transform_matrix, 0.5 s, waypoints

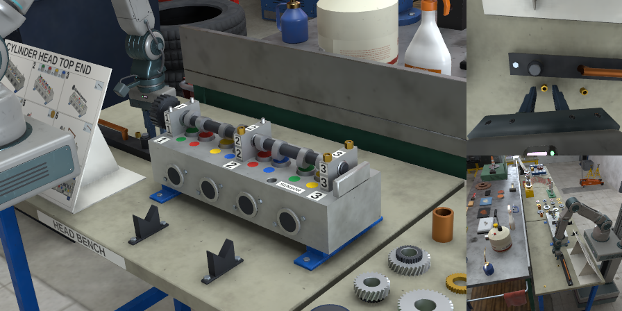R 480 36 28, 0 0 -100, -15 99 0, 32. Base. Camera -470 -1262 712, 61 67 -43, 71 -70 -9
matrix: -0.989 -0.150 0.000 0.480 -0.150 0.989 -0.004 0.036 0.001 -0.004 -1.000 0.028; gripper: 0.032
base: 0.000 0.000 0.000

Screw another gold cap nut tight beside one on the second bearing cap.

matrix: -0.989 -0.149 0.001 0.480 -0.149 0.989 -0.004 0.036 0.000 -0.004 -1.000 0.017
